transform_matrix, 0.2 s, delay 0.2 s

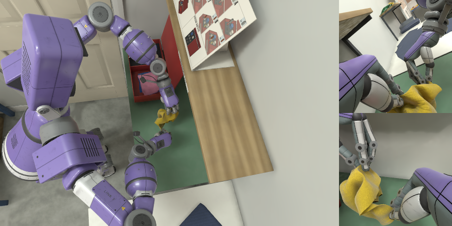R 444 -172 133, 30 51 -80, 94 -32 15, 0, tips 13 42 124, 22 47 125, 6 50 125, -13 47 121. L 498 -109 204, 1 -27 -96, -4 96 -27, 0, tips 16 -40 125, 22 -53 126, 1 -51 125, -13 -47 122. Base. Camera 259 -389 1113, 24 28 -93, 89 -43 11
right matrix: 0.178 0.936 0.304 0.444 0.799 -0.318 0.510 -0.172 0.574 0.152 -0.805 0.133; gripper: 0.000; thumb: 0.013 0.042 0.124; index: 0.022 0.047 0.125; middle: 0.006 0.050 0.125; ring: -0.013 0.047 0.121
left matrix: -0.999 -0.045 0.014 0.498 -0.047 0.960 -0.274 -0.109 -0.001 -0.275 -0.962 0.204; gripper: 0.000; thumb: 0.016 -0.040 0.125; index: 0.022 -0.053 0.126; middle: 0.001 -0.051 0.125; ring: -0.013 -0.047 0.122
base: 0.000 0.000 0.000

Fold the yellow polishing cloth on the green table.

right matrix: 0.173 0.956 0.237 0.439 0.821 -0.272 0.502 -0.193 0.544 0.108 -0.832 0.165; thumb: 0.021 0.083 0.101; index: 0.017 0.024 0.112; middle: 0.005 0.037 0.119
left matrix: -0.998 -0.056 0.012 0.494 -0.057 0.962 -0.265 -0.101 0.003 -0.266 -0.964 0.196; thumb: 0.021 -0.081 0.101; index: 0.019 -0.025 0.113; middle: 0.005 -0.038 0.118
